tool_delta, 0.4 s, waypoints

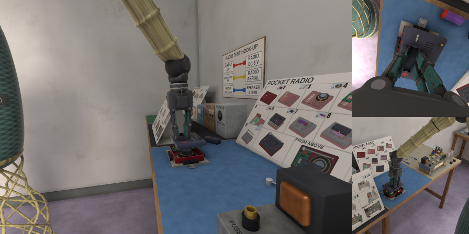R 13 149 607, 1 100 0, 98 -1 19, 25. Camera 239, -1 15 99, 100 5 0

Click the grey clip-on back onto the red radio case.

R500493510501500500477
